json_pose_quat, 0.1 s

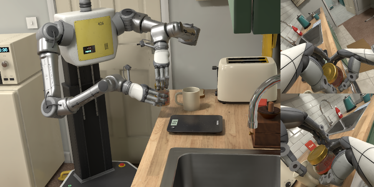R 660 41 88, 34 88 -34, 93 -36 0, 60, tips 12 12 134, 25 87 135, 7 90 135, -11 89 131. L 656 35 144, -2 0 -100, -83 55 2, 80, tips 10 -1 134, 24 -99 136, 6 -94 135, -11 -94 131. Camera 1954 -886 649, -80 50 -32, 55 83 -7
{"right": {"position": [0.660, 0.041, 0.088], "rotation": [0.325, -0.677, -0.461, -0.472], "gripper": 0.060, "thumb": [0.012, 0.012, 0.134], "index": [0.025, 0.087, 0.135], "middle": [0.007, 0.090, 0.135], "ring": [-0.011, 0.089, 0.131]}, "left": {"position": [0.656, 0.035, 0.144], "rotation": [0.009, 0.472, -0.881, -0.004], "gripper": 0.080, "thumb": [0.010, -0.001, 0.134], "index": [0.024, -0.099, 0.136], "middle": [0.006, -0.094, 0.135], "ring": [-0.011, -0.094, 0.131]}}

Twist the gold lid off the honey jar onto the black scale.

{"right": {"position": [0.660, 0.041, 0.089], "gripper": 0.045, "thumb": [0.011, 0.051, 0.125], "index": [0.024, 0.067, 0.132], "middle": [0.007, 0.077, 0.133], "ring": [-0.011, 0.084, 0.131]}, "left": {"gripper": 0.075, "thumb": [0.010, -0.002, 0.134], "index": [0.024, -0.096, 0.136], "middle": [0.006, -0.089, 0.135], "ring": [-0.011, -0.089, 0.131]}}
